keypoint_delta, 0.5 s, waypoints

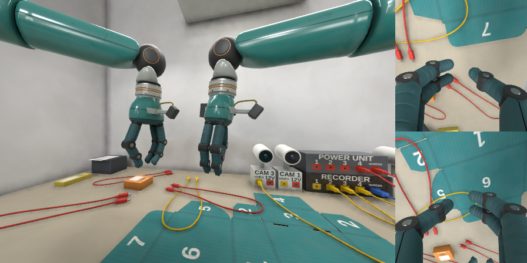R 39 72 286, -9 100 1, -44 -3 -90, 21, tips 0 -19 146, 12 18 146, -12 19 146. L -128 68 323, -7 100 4, -43 1 -90, 20, tips 0 19 145, 12 -18 147, -12 -18 147. Base. Head 7 0. Camera 1064, 0 0 100, 100 0 0

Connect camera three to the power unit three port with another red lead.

R500500500501500505497500497t500500500i500500500m500500500 L499500500504499505500499496t500500500i500500500m500500500 B527563511
